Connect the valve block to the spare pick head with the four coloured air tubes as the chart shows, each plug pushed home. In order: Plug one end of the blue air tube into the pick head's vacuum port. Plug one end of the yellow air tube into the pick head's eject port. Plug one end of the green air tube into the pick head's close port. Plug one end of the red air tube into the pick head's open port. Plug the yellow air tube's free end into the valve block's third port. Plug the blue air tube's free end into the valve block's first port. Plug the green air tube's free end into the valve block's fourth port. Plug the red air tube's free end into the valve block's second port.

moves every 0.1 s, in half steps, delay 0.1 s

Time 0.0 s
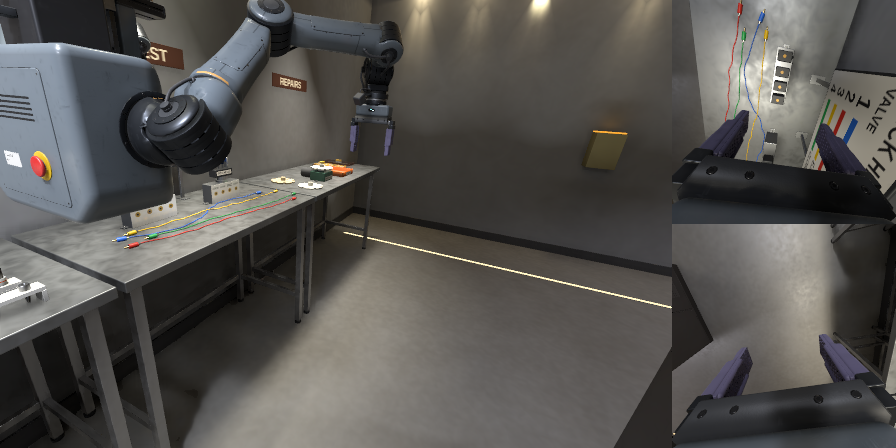C520 R525527478500600500409500542094e459458444 L314520552500600500409500541094e289453481

hold
B500501498
B499502492
B498504485
B497506477
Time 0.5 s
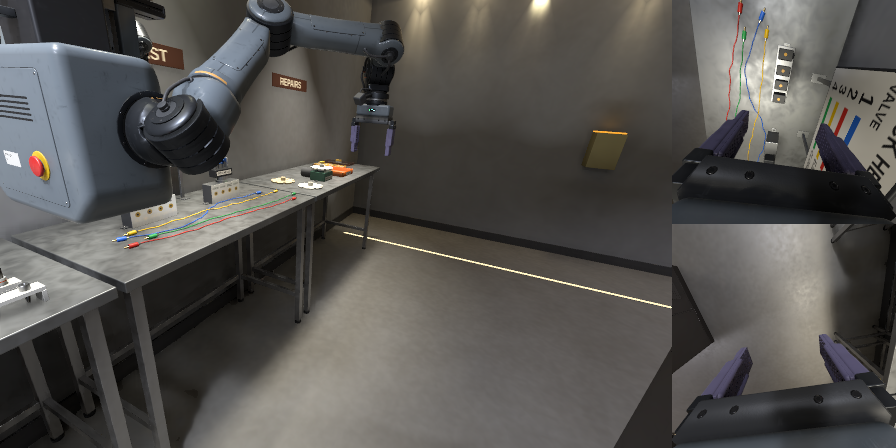C520 R526527474500600500410500544094e459458442 L317520553500600500410500544094e290453483

B497508470
B496510463
B496512456
B495514450
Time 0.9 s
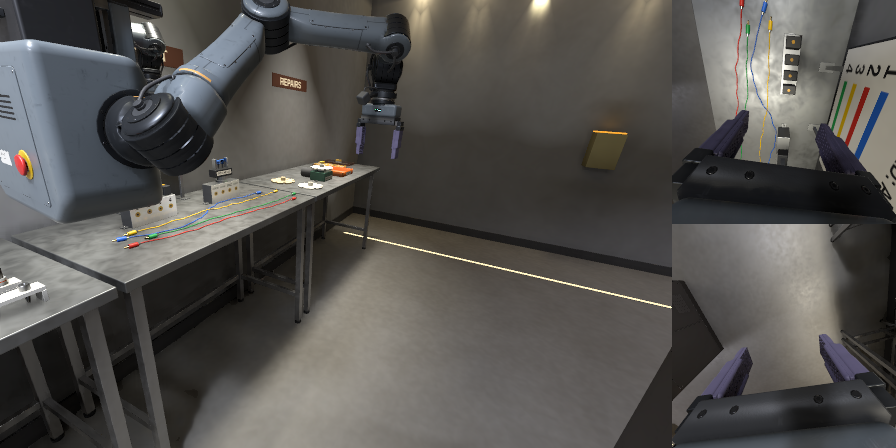C520 R529527460500600500415500552094e459458436 L327520559500600500414500552094e294453490

B494516444
B494517438
B494518434
B494519430
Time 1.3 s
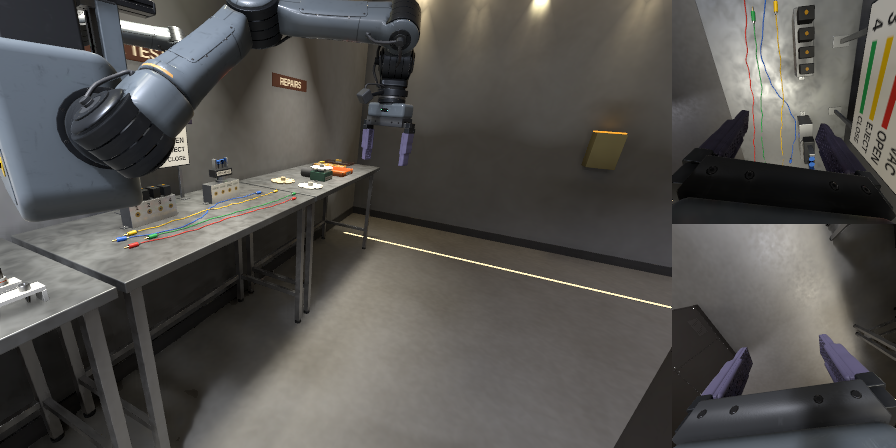C520 R530527433500600500425500567094e457458422 L349520566500600500425500566094e304453504

B493521426
B492522423
B492522421
B493522420
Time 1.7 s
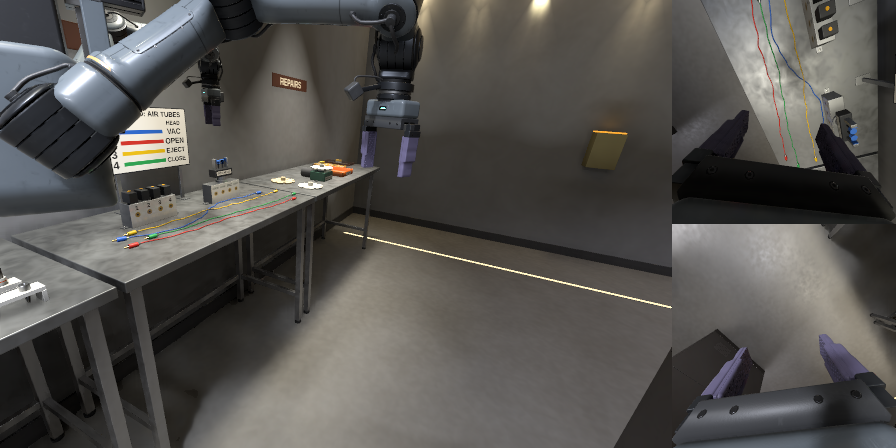C520 R522527394500600500446500584094e448458401 L383520569500600500445500584094e325453523

B493522420
B493522419
B493522419
B493522421
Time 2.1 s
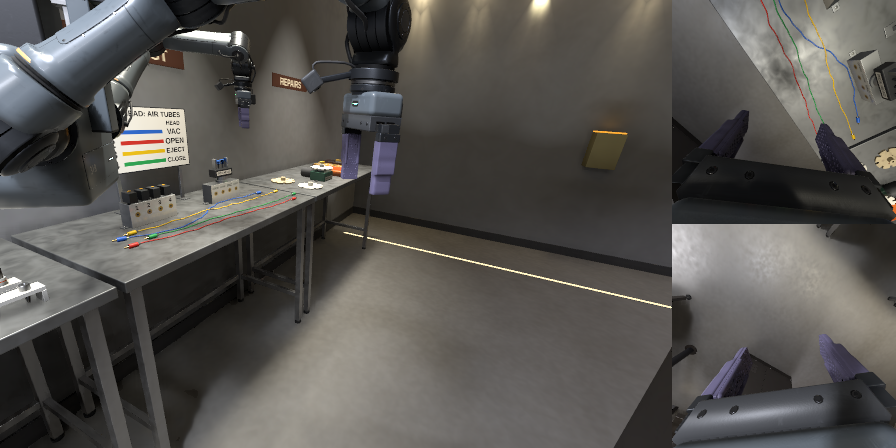C520 R506527359500600500468500595094e436458385 L415520564500600500468500595094e347453534

B492521423
B493521426
B493520430
B494518434
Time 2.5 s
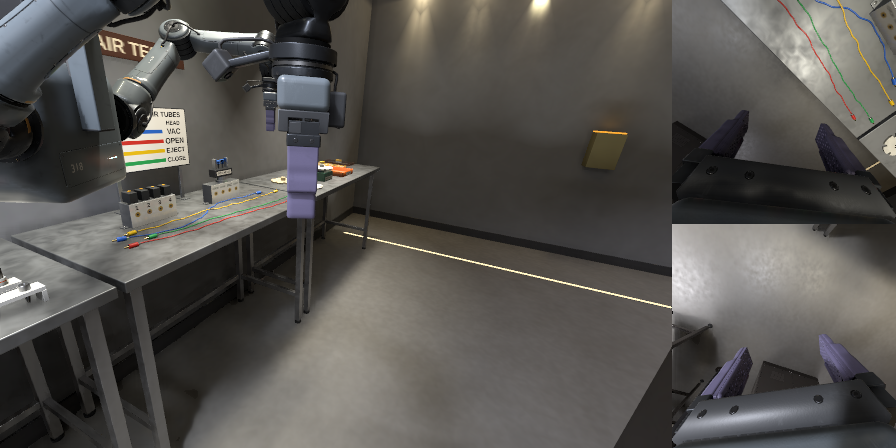C520 R483527333500600500491500600094e421458373 L442520553500600500491500600094e369453539

B494517437
B494515443
B495514449
B496512456
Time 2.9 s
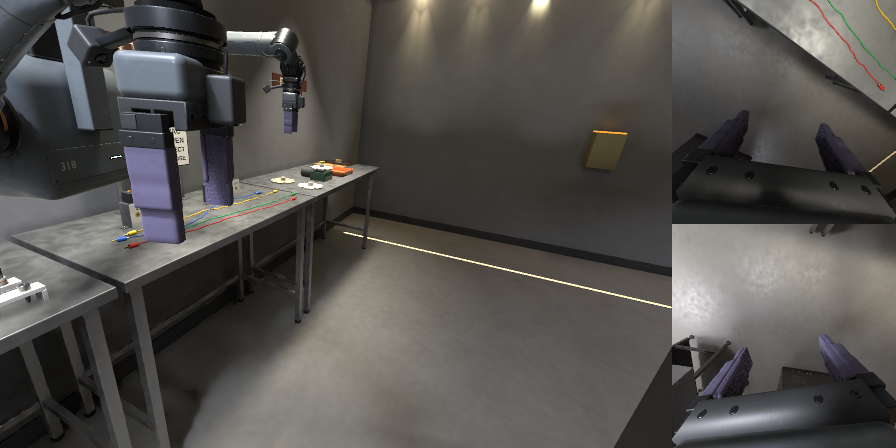C520 R462527315500600500509500600094e408458367 L461520539500600500509500600094e387453539

B496510462
B497509469
B497507476
B498504483
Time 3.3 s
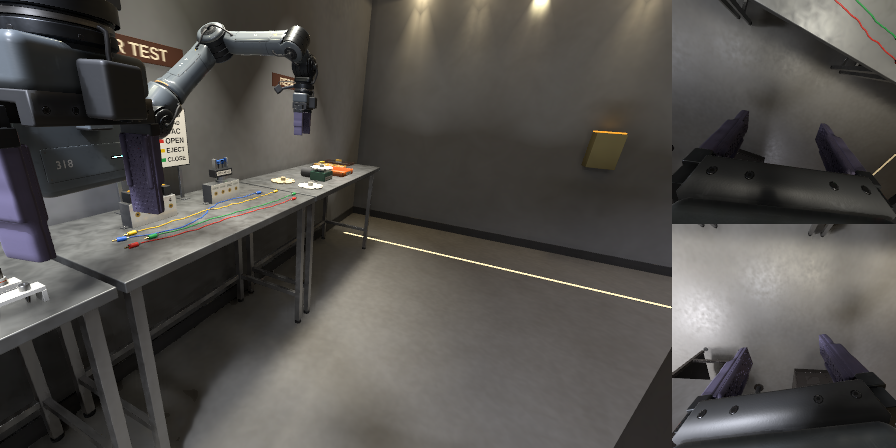C520 R449527308500600500519500598094e400458364 L471520531500600500519500598094e396453538

B499502491
hold
hold
hold
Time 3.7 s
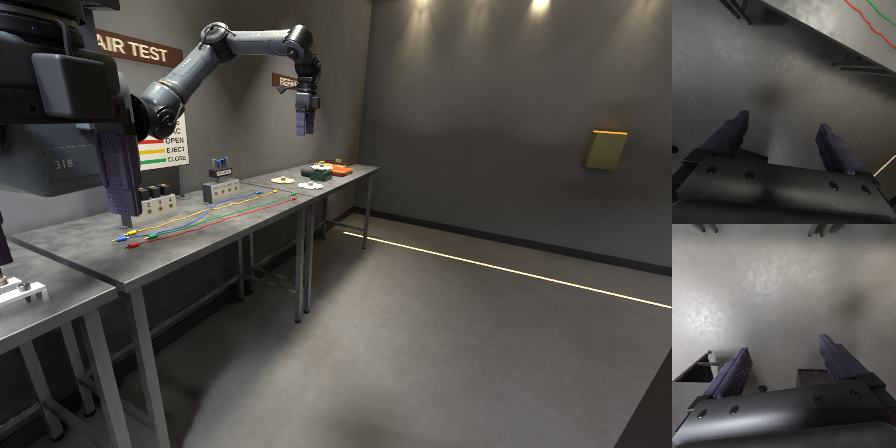C520 R447527307500600500521500598094e399458364 L472520529500600500520500598094e398453537

hold
hold
hold
L501502506503502499500
L501506510503504499500
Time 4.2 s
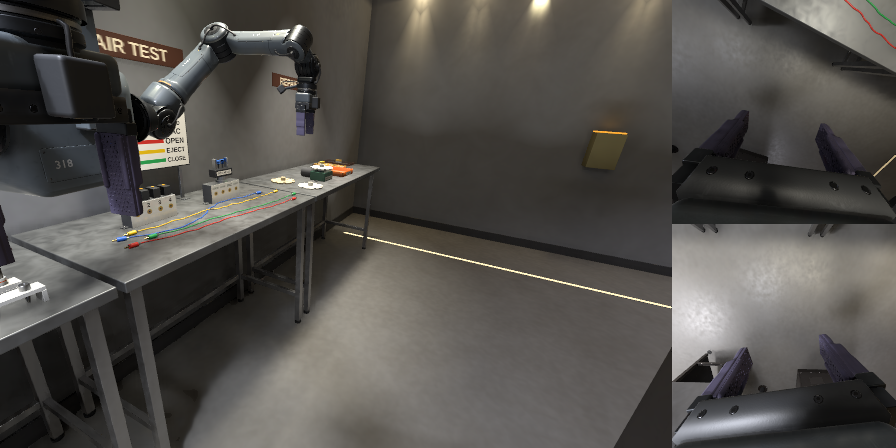C520 R447527307500600500520500598094e399458364 L472520530500600501521499598094e398453537

L503510514506506499500
L504514519508508498500
L507516523508510498500
L506520528511512497500
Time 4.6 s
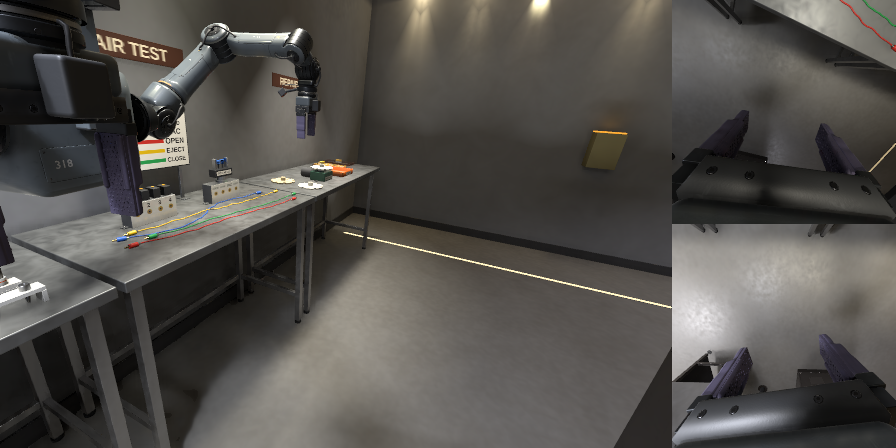C520 R447527307500600500520500598094e399458364 L473523533501600505526495597094e398453538

L508522533514514497500
L507524538515516498500
L508526540515520498500
L510530544518522497500
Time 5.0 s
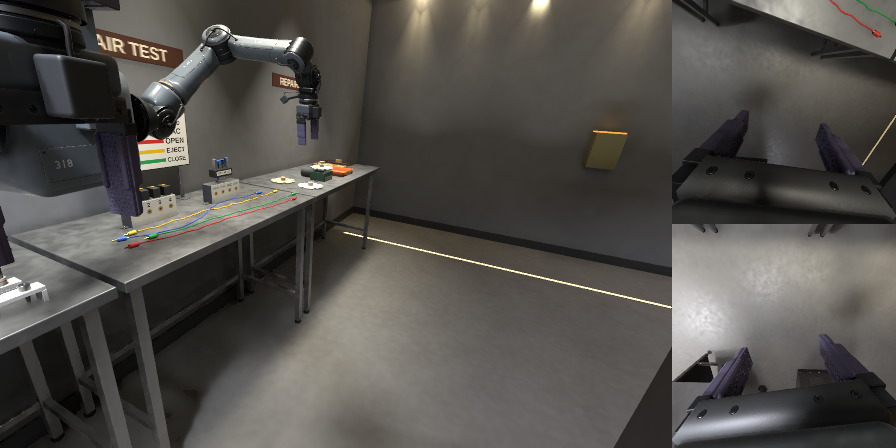C520 R447527307500600500520500598094e399458364 L475529542505599516539483591094e398454539

L511530547521522497500
L510532551523524498500
L509534553523528498500
L510534551524530499500
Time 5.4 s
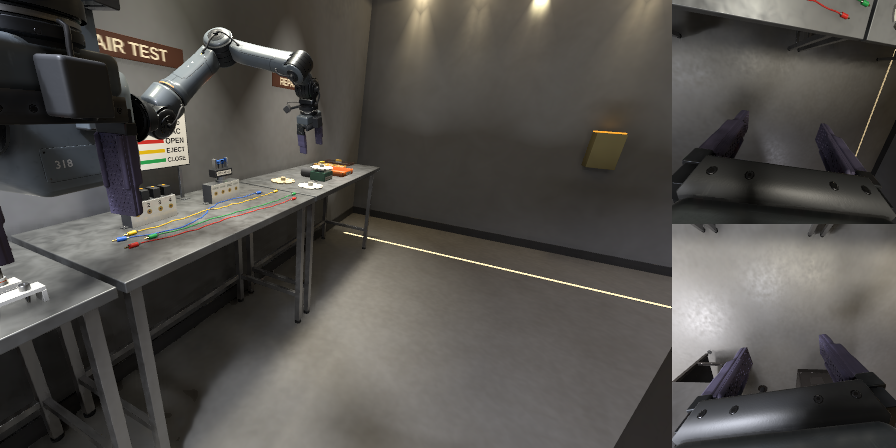C520 R447527307500600500521500598094e399458364 L478536553511594531555468577094e398456542

L511536554526530500500
L511538554526532500500
L510536551526532500500
L509536550528534501500
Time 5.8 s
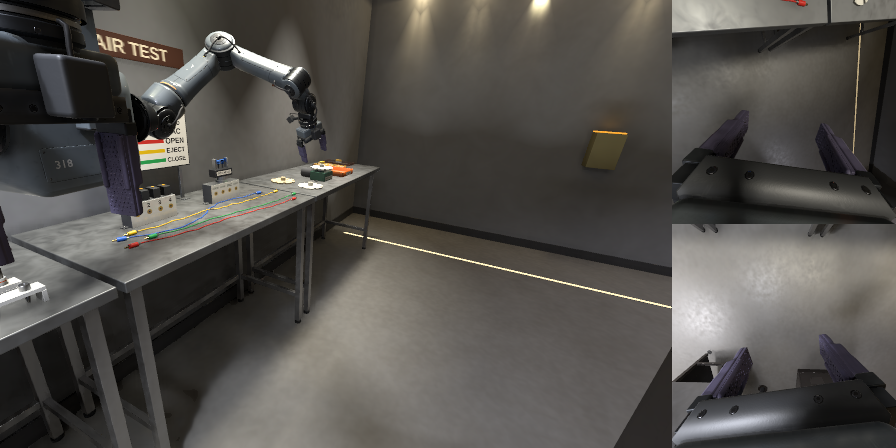C520 R447527307500600500520500598094e399458364 L480544565520587545571455554094e398458544

L508536548531536500500
L507536542531536500500
L508536536529536499500
L510534530530538498500
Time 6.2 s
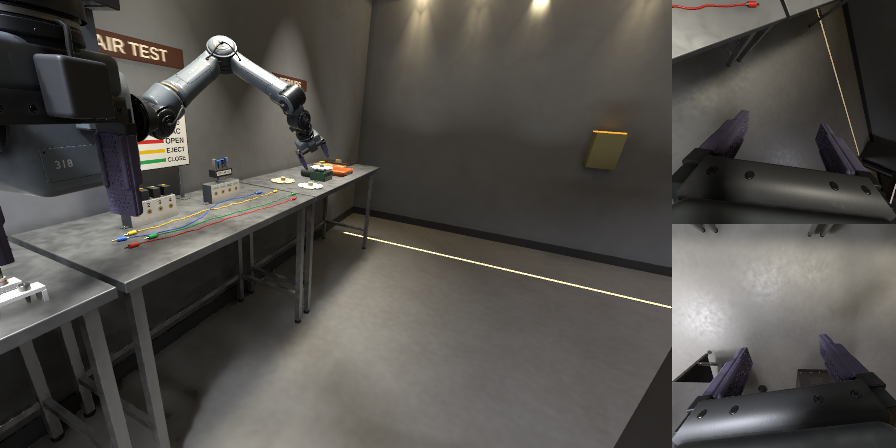C520 R447527307500600500520500598094e399458364 L482553575535575556582446521094e397461548

L514532518527538495500
L521526504524538492500e486522526
L533518485521536482500e479532537
L551502461515536469500e472546549
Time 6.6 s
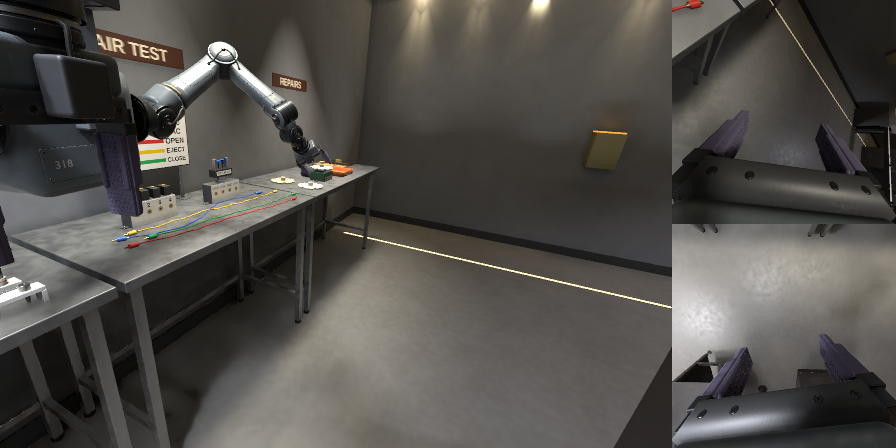C520 R447527307500600500521500598094e399458364 L486558577553563557580441490094e395464551

L569474439506532457500e465558556
L577442430497522448500e465570556
L575414429488514443500e467578553
L567390438485508441500e471582546
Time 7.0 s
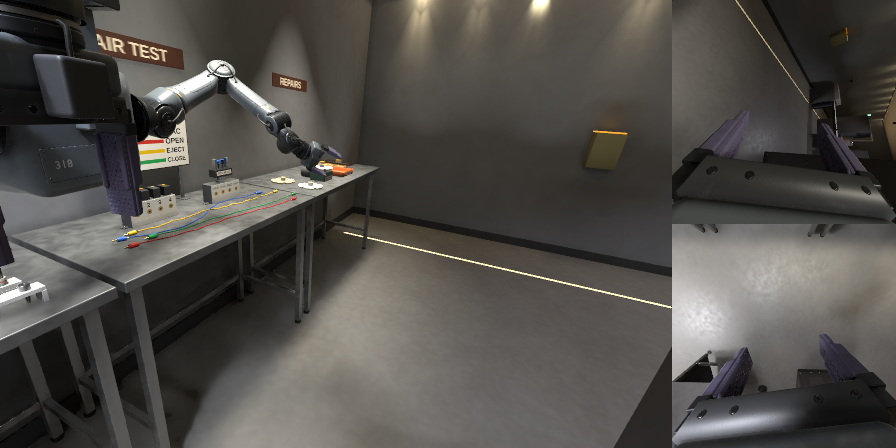C520 R447527307500600500521500598094e399458364 L501550563580538545553419475094e388477563

L552372450482500439500e479584537
L535364467479494440500e486590529
L515362483475488442500e493596522
L496368502470482446500e501594513
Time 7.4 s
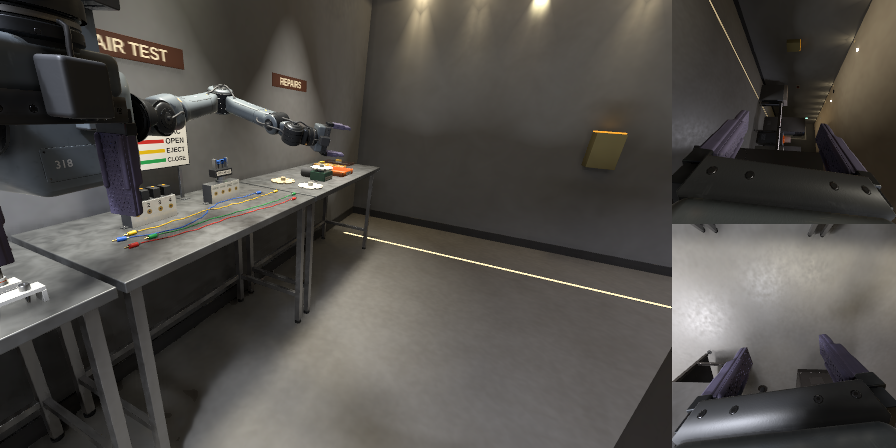C520 R447527307500600500520500598094e399458364 L510519554589503546507401492094e383502573

L479380518464476452500e512594503
Re501500498 L466396528458474457500e520592494
L455418533454476464500e523588486
L451446537448478470500e532584480
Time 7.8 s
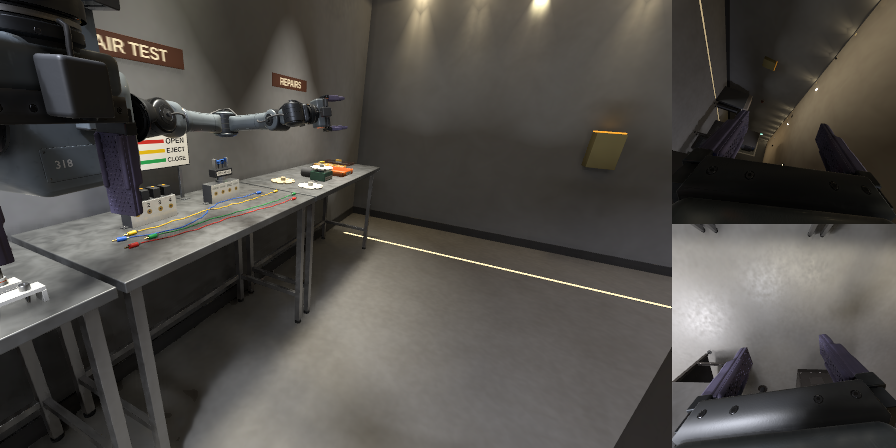C520 R447527307500600500521500598094e399458364 L504496559578494562476405521094e388525571

L453470534442480476500e544576468
L460488522441488482500e552568459
L469496509440496483500e554562451
L476498497441504484500e558554445
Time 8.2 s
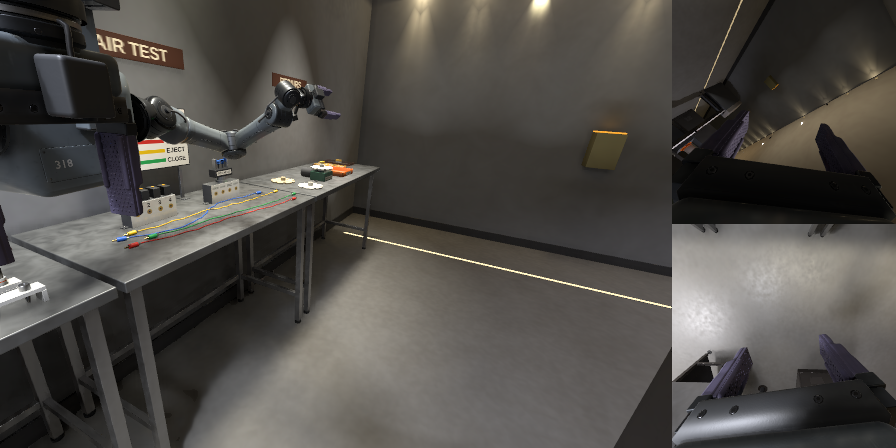C520 R447527307500600500520500598094e399458364 L495493564572511568462424553094e396539565

L481488488447512483500e564548436
L485474486453518480500e568538429
L485460493463518477500e567530424
L481452507469516474500e567520419
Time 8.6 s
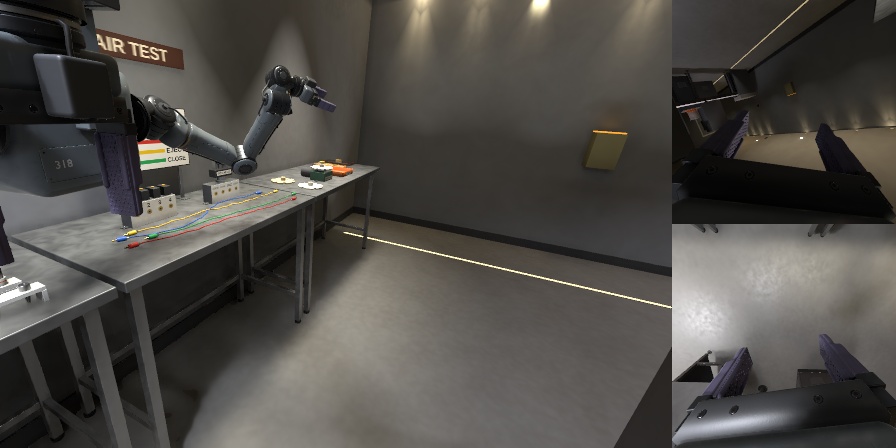C520 R447527307500600500521500598094e399458364 L491488561583525550462459583094e414552545

L473450528475512472500
L465458556480504471500
L457480591485494472500
L449508626489480479500
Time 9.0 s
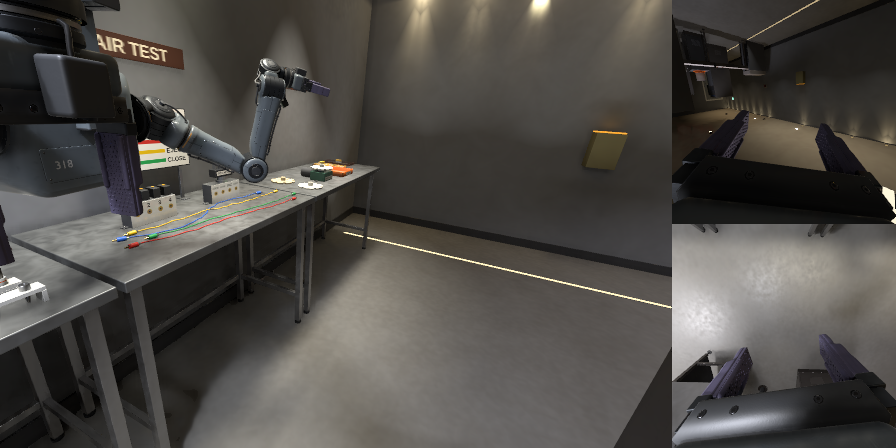C520 R447527307500600500520500598094e399458364 L483480573590513542460482590094e428553525

L438538655492466490500
L422564678496456500500
L404584687496450507500e498502503
L385598687497444512500e488502519
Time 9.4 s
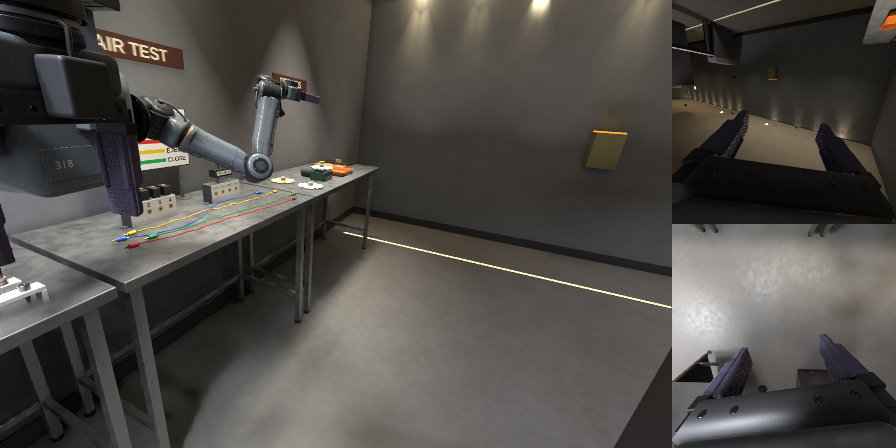C520 R447527307500600500520500598094e399458364 L467493610574514566435487575094e431551520

L367604681498442518500e489498526
L352610669494442520500e491488532
L349604651489444517500e502464534
L370586617486450515500e512438534
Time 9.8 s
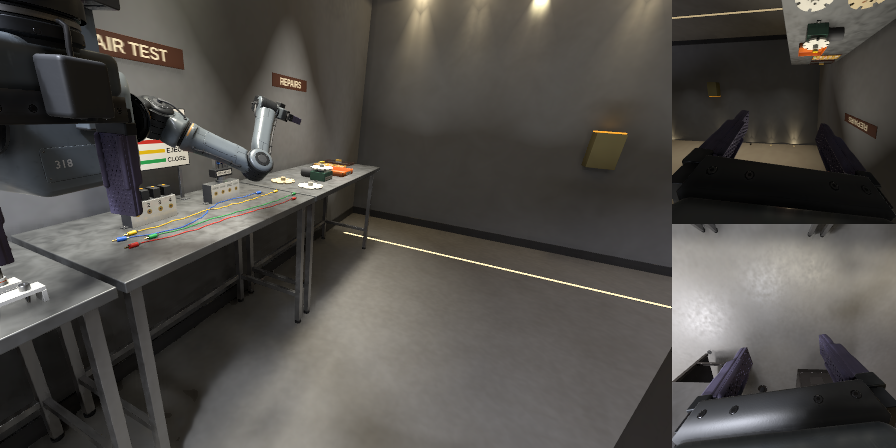C520 R447527307500600500520500598094e399458364 L441514643544524587415480548094e430550524

L402564580482462510500e512428534
L432546552480474506500e508426533
L450534535480480506500e505424529
L461532525478486505500e502426527
